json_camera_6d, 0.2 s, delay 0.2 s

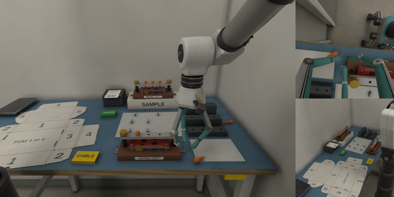R 128 148 543, 3 91 40, -90 -15 40, 28, tips 0 -20 199, 17 10 199, -18 10 199. Base. Camera 435, -4 -91 -41
{"arm": {"position": [0.128, 0.148, 0.543], "rotation": [-0.427, 0.377, -0.822, -0.904, -0.147, 0.402], "gripper": 0.028, "thumb": [0.000, -0.020, 0.199], "index": [0.017, 0.010, 0.199], "middle": [-0.018, 0.010, 0.199]}, "base": [0.000, 0.000, 0.000]}

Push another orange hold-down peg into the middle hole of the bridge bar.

{"arm": {"position": [0.157, 0.185, 0.548], "rotation": [-0.505, 0.370, -0.779, -0.862, -0.175, 0.476], "gripper": 0.028, "thumb": [0.000, -0.020, 0.199], "index": [0.018, 0.010, 0.200], "middle": [-0.017, 0.010, 0.199]}, "base": [0.000, 0.000, 0.000]}
